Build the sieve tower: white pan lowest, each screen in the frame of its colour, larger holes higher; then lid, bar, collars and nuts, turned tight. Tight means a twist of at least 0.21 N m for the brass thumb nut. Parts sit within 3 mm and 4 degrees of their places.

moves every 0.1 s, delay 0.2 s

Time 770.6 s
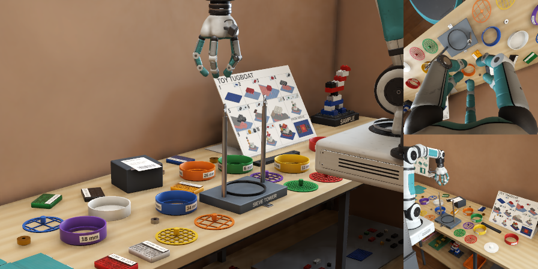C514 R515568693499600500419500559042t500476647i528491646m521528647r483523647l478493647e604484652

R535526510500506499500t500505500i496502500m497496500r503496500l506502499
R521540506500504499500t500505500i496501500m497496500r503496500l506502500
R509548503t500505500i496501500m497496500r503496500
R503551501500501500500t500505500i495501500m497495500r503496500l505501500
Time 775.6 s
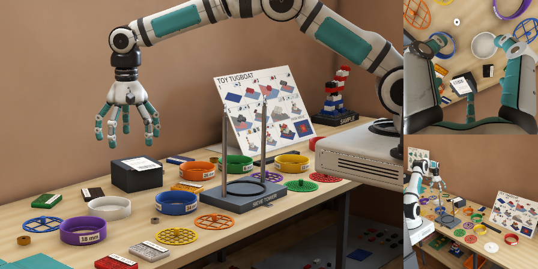C514 R450610672501600499427501568137t500423647i573477647m545562646r455562647l427476646e549520657

R482542495
R492542497
R498533499
R501522500
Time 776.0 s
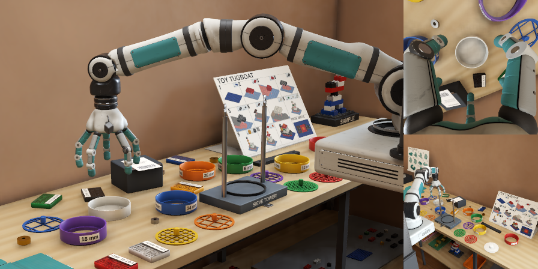C514 R439631668501600499427501568138t500423647i573477647m545562646r455562647l427476646e537544656

R502510501
hold
hold
hold
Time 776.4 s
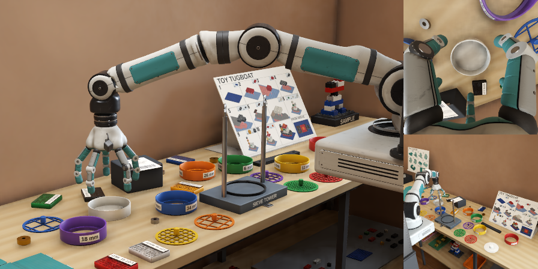C514 R439637668500600499427501568138t500423647i573477647m545562646r455562647l427476646e536547656

hold
R501507500t500504500i497501500m497497500r502497500l504501500
R502516501501500500500t500505500i495501500m497495500r503496500l505502500
R502523501m497495500r503496500l505502500
R502524500t500503500i495501500m497495500r503496500l505502500
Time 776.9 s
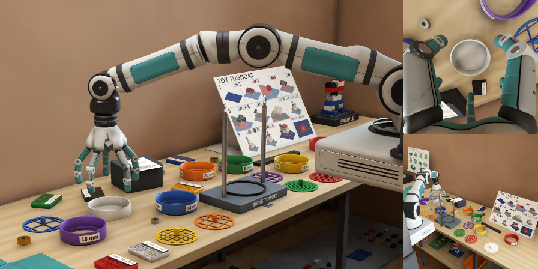C514 R439640669500600500427501568134t500425647i571477647m544561646r456561647l429477646e536549656

R501523500i495502500m496495500r503496500l505502500
R501519500t500502500i495502500m496496500r503496500l505502500
R502514500t500502500i495502500m496496500r503496500l505502500
R502509500t500503500i495502500m496495500r503496500l505502500
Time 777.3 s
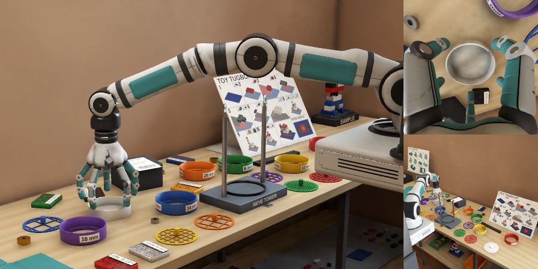C514 R438650669501600500427500568123t500429647i565479647m540555646r459556646l435479646e534555656

R501504501t500504500i495501500m497495500r503496500l505501500
Rt500504500i495501500m497495500r503496500l506501500
R502499500t500504500i495501500m500499500r503496500l501500500
Rt500504500i500501500r503496500
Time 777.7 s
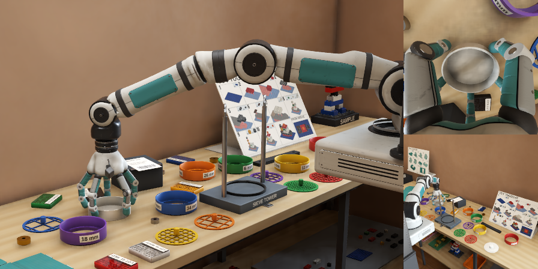C514 R438654669500600500427500568112t500433647i560480647m536550646r462552646l439480646e534557656

Rt500504500i500501500r500499500
Rt500501500i499501500m499499500r501499500l502501500
Rt500504500i491502500m494493500r505493500l508503500
Rt500509500i485504499m490487499r509487499l515505500
Rt500512499i482506498m489485498r511484498l518506499
Rr511486498
hold
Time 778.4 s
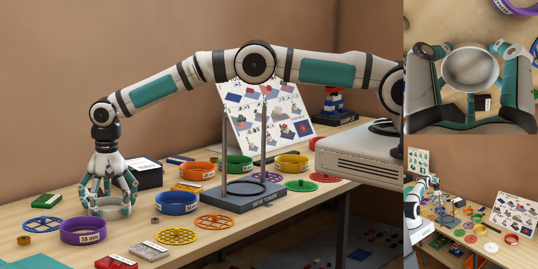C514 R439654669500600500427500568106t500437647i558481646m535548646r464549646l441480646e534557656

R502494500
R502488500
R502476500
R503466501
R509456502
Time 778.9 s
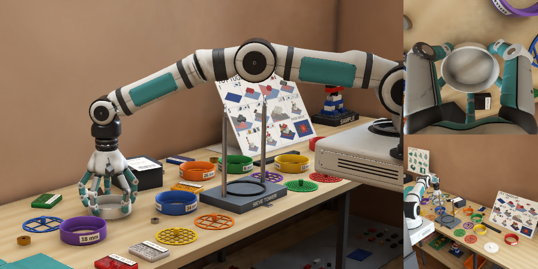C514 R439652669500600500427500568106t500437646i558481646m535548646r464549646l441480646e534555656

R516451505
R525452508
R533457510
R538460511
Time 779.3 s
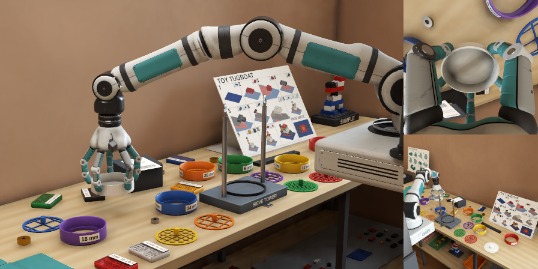C514 R443632671500600500427500568106t500437646i558481646m535548646r464549646l441480646e541534657

R540462512
R539463512
R539463513
R540463513
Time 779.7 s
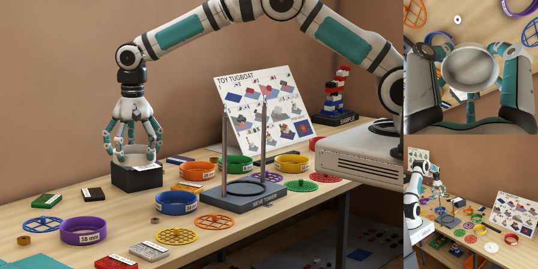C514 R460615676500600500427500568106t500437646i558481646m535548646r464549646l441480646e555512658

R540463513
R540463513
R540463512
R540463512
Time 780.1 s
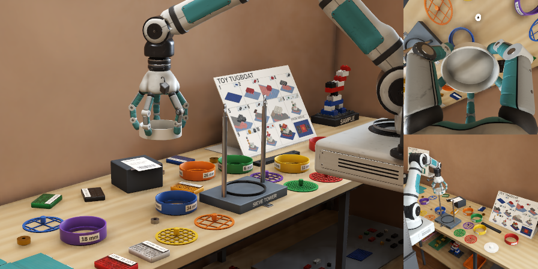C514 R477599681500600500427500568106t500437646i558481646m535548646r464549646l441480646e572498657

R540464513
R541465514
R542466514
R544470514
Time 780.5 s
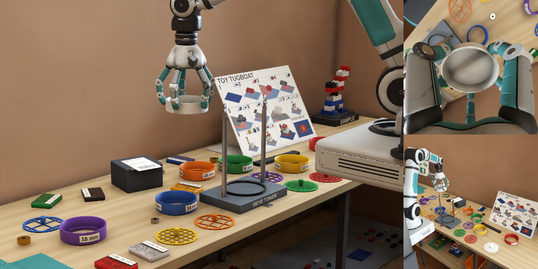C514 R494583687500600500427500568106t500437646i558481646m535548646r464549646l441480646e589489656

R546474514
R548484516
R549496516
R540516513
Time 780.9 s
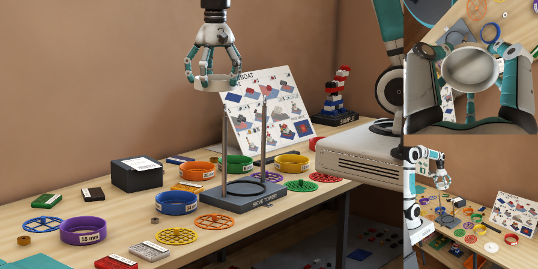C514 R514571693500600500427499568106t500437646i558481646m535548646r464549646l441480646e606484651

R528535509
R515547505
R505552502
R501553501
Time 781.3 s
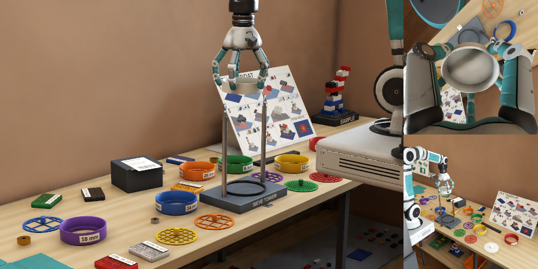C514 R529582698500600500427500568106t500437646i558481646m535548646r464549646l441480646e610483650

R501553500
R502553500
R502552500
R501549500
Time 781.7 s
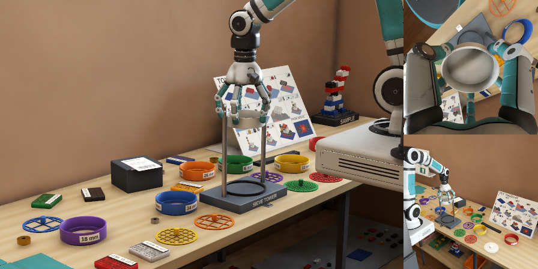C514 R530606699501600500427500568106t500437646i558481646m535548646r464549646l441480646e600486657

R501545500
R501535500
R502523500
R502510500
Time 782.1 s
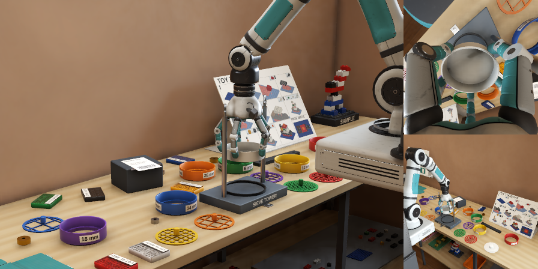C514 R529628699501600500427501568106t500437646i558481646m535548646r464549646l441480646e588491664

R502502500
hold
hold
hold
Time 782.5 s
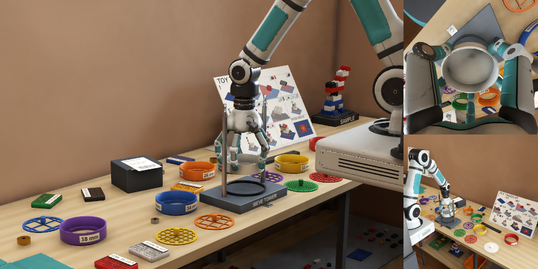C514 R530632699500600500427500568106t500437646i558481646m535548646r464549646l441480646e586492665

hold
hold
R500499500
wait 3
R502507500
R502516500
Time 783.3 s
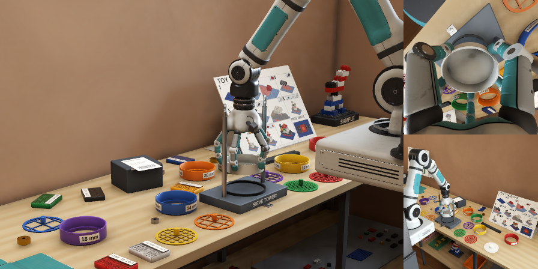C514 R529632699500600500427500568106t500437646i558481646m535548646r464549646l441480646e586492665

R502522501
R502524501
R502520500
R502513500t500511500i483505499m491485499l517507499
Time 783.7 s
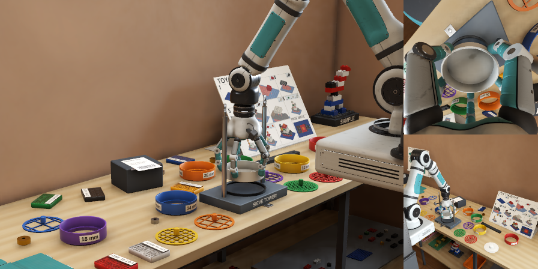C514 R530640699501600500427500568106t500437646i558481646m535548646r464549646l441480646e580496669

R501509500500500501500
R501508500
R501504500
hold
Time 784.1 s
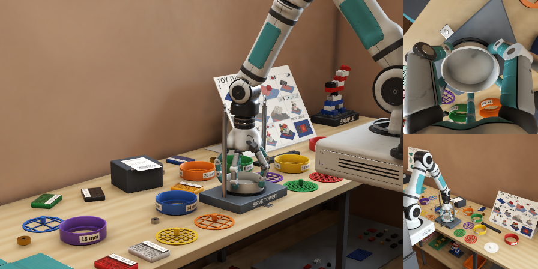C514 R530647699500600500427500568106t500437647i558480647m536548646r465549646l441481646e577499671

Ri482506498m489486498l517505498
hold
Rt500508500i487505499m492489499r507489499l513504499
Rt500503500i495502500m497496500r503496500l504502500
R501499500t500499500i501500500m501500500r500501500l500500501
Rm501501500l499500500
Rt500499500i501500500r500501500
Ri501500500m500501500r500501500l499500500
R502498500t500497500i503499500m502502500r498502500l497499500
Rt500494500i506498500m505507500r495506500l494498500
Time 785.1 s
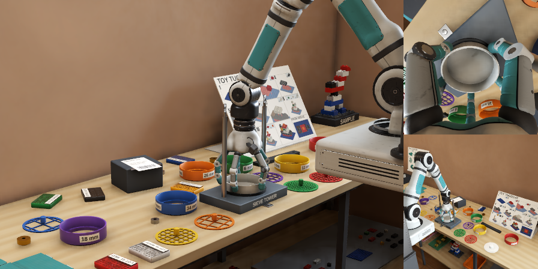C514 R530647699500600500427500568110t500435647i560480647m537550646r464551646l439480646e577499671

Rt500491500i509498500m506509500r493508500l492497500
Rt500490500i510497500m506510500r493509500l490497500
R501498500m504507500r495507500
R501493500t500497500r497504500
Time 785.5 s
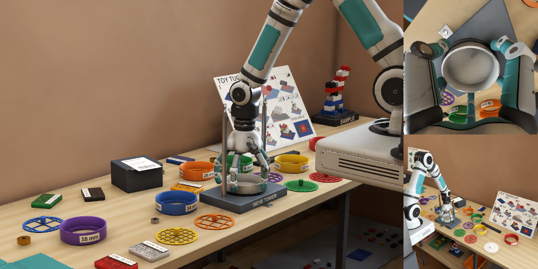C514 R530647699500600500427500568126t500428647i567478647m542557647r459557647l433478647e577498671

R501487500
R501476500i501500500
R501465500
R501456500
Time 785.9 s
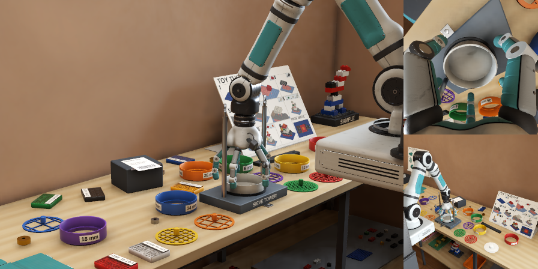C514 R530641699500600500427500568137t500423647i572476647m545562647r455562647l427477647e581495668

R501450500
R501448500
R501448500
R501448500
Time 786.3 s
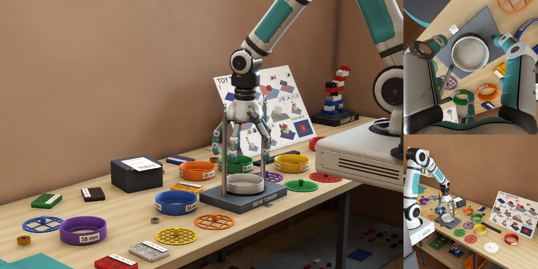C514 R530620699499600500427499568137t500423647i573476647m545562647r455562647l427477647e594488660

R501448501
R502448501
R501448501
R501448502
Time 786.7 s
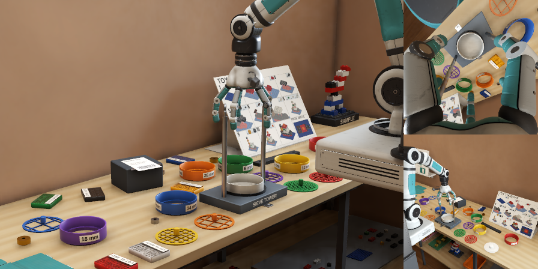C514 R530597699500600500427499568137t500423647i573476647m545562647r455562647l427477647e606484653

R501450506500501500500
R501460521500503500500
R500472536499503499500
R500487547499504499500
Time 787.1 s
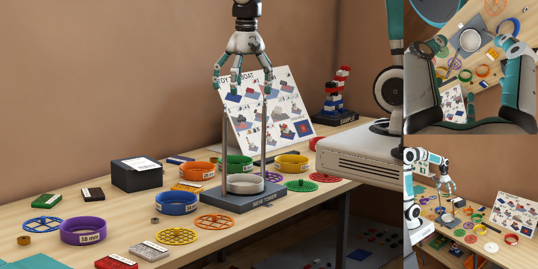C514 R530576703499600501428499569137t500423647i573476647m545562647r455562647l427477647e612483650

R500500551500504500500
R500511550501504500500
R500518548501505500500
R500525545501505500500
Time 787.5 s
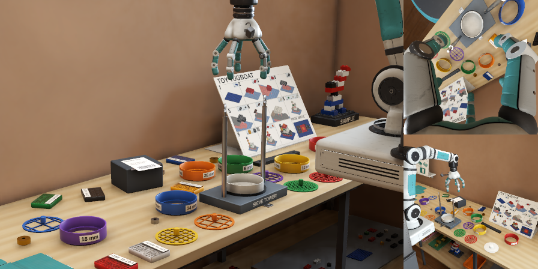C514 R529574724500600499432501574137t500423647i573476647m545562647r455562647l427477647e603485660

R501530541501504500500
R501534538501505501500
R500536536501505501500
R500538534500505500500
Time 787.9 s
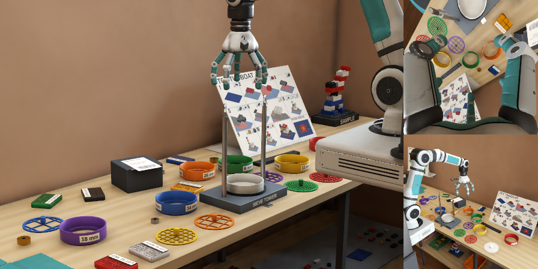C514 R528588743500600499438501579137t500423647i573476647m545562647r455562647l427477647e594491673

R501539532500504500500
R501540531501504501500
R501541529501505501500
R500543524501504500500
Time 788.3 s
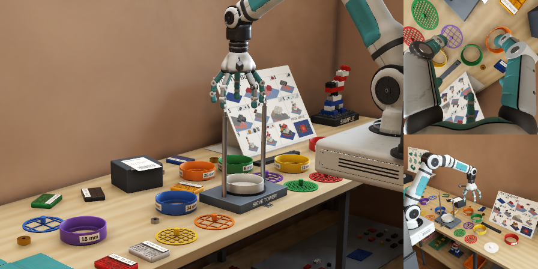C514 R528605758500600499444501583137t500423647i573476647m545562647r455562647l427477647e587501687

R500545519501504500500
R501545512501504500500
R501542505
R500532501501501501500
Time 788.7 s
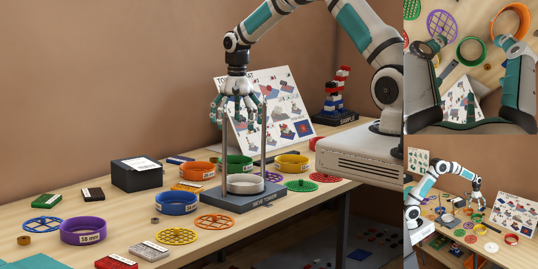C514 R528626767501600499449501586137t500423647i573476647m545562647r455562647l427477647e581512697

R501522499
R501510499
R501502500500500500500
hold
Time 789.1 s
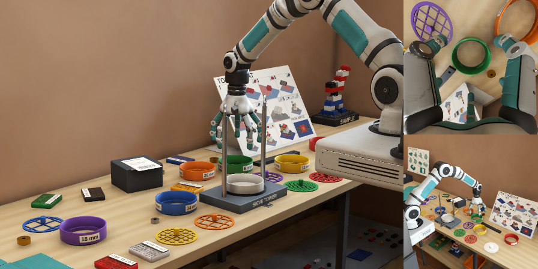C514 R528637768500600500450500587137t500423647i573476647m545562647r455562647l427477647e579516700

hold
hold
R501508499t500504500i497501500m498498500r502497500l503501500
R500517499t500505500i496501500m497496500r503496500l505501500
R500523499t500505500i496501500
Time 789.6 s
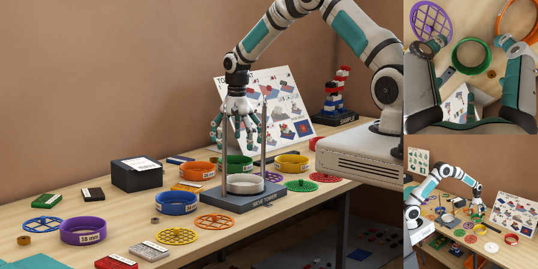C514 R528637768500600500450500587137t500423647i573476647m545562647r455562647l427477647e578517701

R501524500i496501500m497496500r503496500l505501500
R501523499i496502500m497496500r503496500l505502500
R501520499t500501500i496502500m497496500r503496500l505502500
R501515499t500502500i495502500m497496500r503496500l505502500
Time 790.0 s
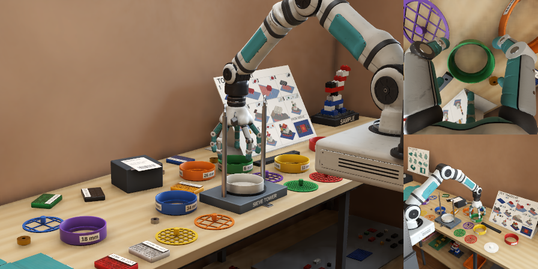C514 R528648768500600500450500587126t500429647i568478647m542557647r459558647l433478647e576523704

R501510500t500503500i495501500m497496500r503496500l505502500
R501504500t500504500i495501500m497496500r503496500l505502500
Rt500504500i495501500m497496500r503496500l505502500
Rt500504500i495502500m497496500r503496500l505501500
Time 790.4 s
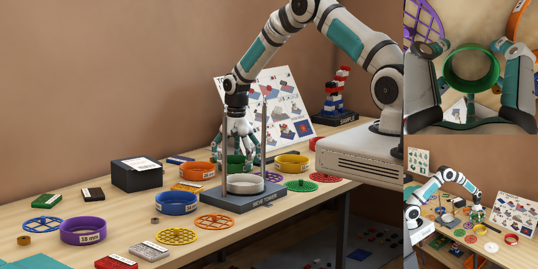C514 R528654767500600500450500587118t500430647i563480647m539553647r462553647l438480646e575525705

Rt500504500i500501500m500501500r503496500l501500500
Rt500504500m500501500r499500500
Rt500504500r499500500
Rt500501500i497501500m498497500r502497500l503501500
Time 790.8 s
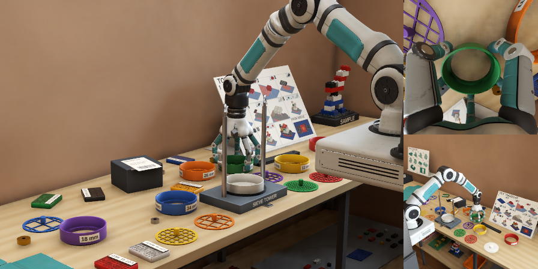C514 R528654767500600500450500587111t500436647i562480647m538552647r463551647l440480646e575526705

Rt500504500i490502500m494491500r507491500l510503500
Rt500509500i484505499m490486499r511485499l516506499
Rt500511499i483506499m489485499r512485498l517506498
Rr511486498
R501495500t500511499m490487499
R501488500
R501477499
